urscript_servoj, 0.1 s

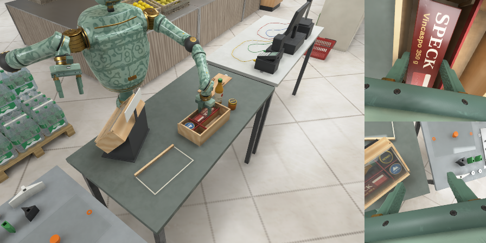R joints 96 83 -68 130 -145 122 -16, 391 -404 415, 46 -21 -86, 21 -92 34, 80. L joints 75 23 -100 50 110 -80 -28, 560 235 58, -2 1 -100, 99 17 -1, 57. Torso joints 459. Base. Camera 1355 -554 1020, -58 45 -68, 63 78 -2
servoj([1.6778, 1.4525, -1.1933, 2.2727, -2.5248, 2.1310, -0.2839]) # right
rq_move(70) # right
servoj([1.3025, 0.4015, -1.7441, 0.8807, 1.9256, -1.3932, -0.4901]) # left
rq_move(123) # left
set_torso([0.459])
set_base([0.000, 0.000, 0.0000])

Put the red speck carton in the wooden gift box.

servoj([1.6774, 1.4537, -1.1932, 2.2734, -2.5240, 2.1298, -0.2835]) # right
servoj([1.2981, 0.3997, -1.7427, 0.8758, 1.9219, -1.3891, -0.4941]) # left
rq_move(131) # left
